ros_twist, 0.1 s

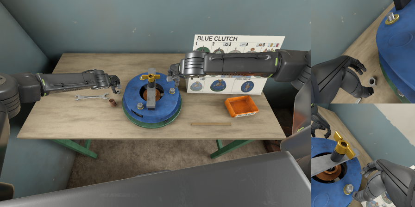R 511 -156 991, 0 0 -100, 99 12 1, 47, tips 13 10 105, 20 69 105, 5 69 105, -8 33 55, -18 33 50. L 617 130 862, 0 0 -100, -98 21 0, 42, tips 13 -12 105, 20 -66 106, 5 -66 105, -9 -34 55, -18 -33 50. Base. Camera 122 -11 1456, 52 -8 -85, -16 -99 0

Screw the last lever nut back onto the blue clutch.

right_twist: {linear: {x: 0.000, y: 0.000, z: 0.000}, angular: {x: 0.00, y: 0.00, z: 0.00}}
right_gripper: {position: 0.047}
right_thumb: {thumb_x: 0.000, thumb_y: 0.000, thumb_z: 0.000}
right_index: {index_x: 0.000, index_y: 0.000, index_z: 0.000}
right_middle: {middle_x: 0.000, middle_y: 0.000, middle_z: 0.000}
right_ring: {ring_x: 0.000, ring_y: 0.000, ring_z: 0.000}
right_little: {little_x: 0.000, little_y: 0.000, little_z: 0.000}
left_twist: {linear: {x: 0.002, y: -0.001, z: -0.065}, angular: {x: 0.00, y: 0.00, z: 0.00}}
left_gripper: {position: 0.032}
left_thumb: {thumb_x: 0.000, thumb_y: 0.000, thumb_z: 0.000}
left_index: {index_x: 0.000, index_y: 0.010, index_z: 0.000}
left_middle: {middle_x: 0.000, middle_y: 0.000, middle_z: 0.000}
left_ring: {ring_x: 0.000, ring_y: 0.000, ring_z: 0.000}
left_little: {little_x: 0.000, little_y: 0.000, little_z: 0.000}
cmd_vel: {linear: {x: 0.000, y: 0.000}, angular: {z: 0.00}}
